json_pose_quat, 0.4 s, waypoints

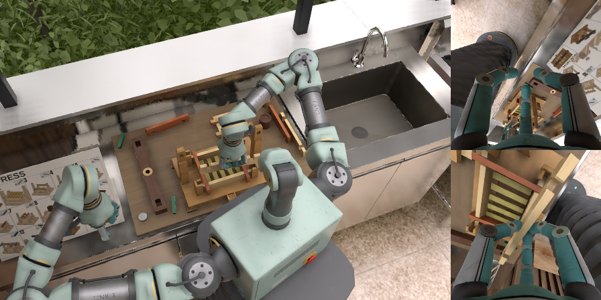R 361 -120 177, 7 -3 -100, -93 37 -8, 9, tips 0 -16 146, 8 8 144, -7 8 143. L 331 338 306, -1 0 -100, 71 71 0, 31, tips 0 24 147, 20 -12 147, -20 -12 147. Base. Camera -245 350 1352, 46 -34 -82, -59 -81 0
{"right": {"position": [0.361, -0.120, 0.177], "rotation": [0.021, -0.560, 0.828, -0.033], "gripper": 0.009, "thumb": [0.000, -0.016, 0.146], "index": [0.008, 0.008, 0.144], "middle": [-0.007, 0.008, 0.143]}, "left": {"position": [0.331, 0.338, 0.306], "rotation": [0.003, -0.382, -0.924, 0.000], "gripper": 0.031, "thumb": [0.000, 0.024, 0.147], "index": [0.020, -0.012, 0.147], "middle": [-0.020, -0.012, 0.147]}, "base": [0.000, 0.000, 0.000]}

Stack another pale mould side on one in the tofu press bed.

{"right": {"position": [0.361, -0.104, 0.156], "rotation": [0.024, -0.599, 0.800, -0.035], "gripper": 0.000, "thumb": [0.000, -0.008, 0.143], "index": [0.006, 0.004, 0.142], "middle": [-0.005, 0.003, 0.141]}, "left": {"position": [0.330, 0.338, 0.306], "index": [0.020, -0.011, 0.146]}}
